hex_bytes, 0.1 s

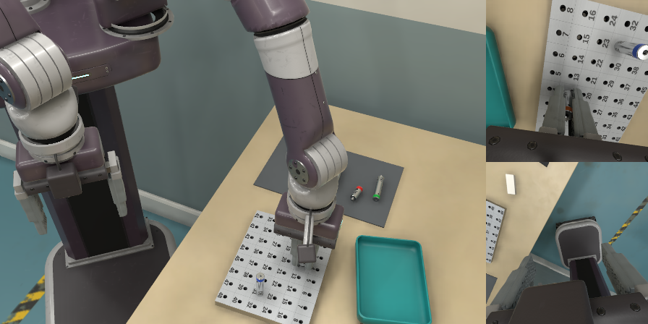R -222 514 436, 0 100 0, -96 0 -29, 94. L 93 686 483, 0 100 0, -94 0 34, 12. Camera 722, -1 70 72, 100 1 0

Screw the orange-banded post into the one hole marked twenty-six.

8008008008008008000008028007F47FD7FF577FFF
